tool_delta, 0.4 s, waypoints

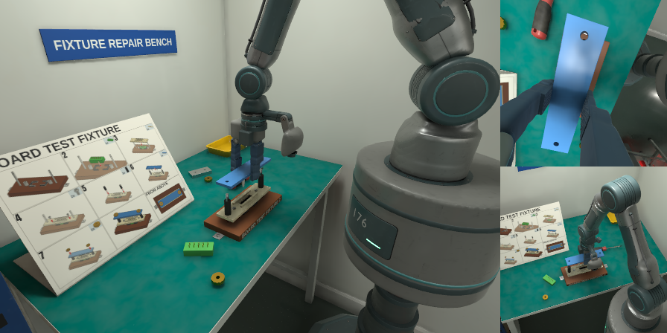R 8 350 682, -1 100 0, 83 0 -55, 47. Base. Camera 483, 0 43 90, 100 0 0

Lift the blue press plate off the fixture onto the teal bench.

R551504464501500499496 B500500500
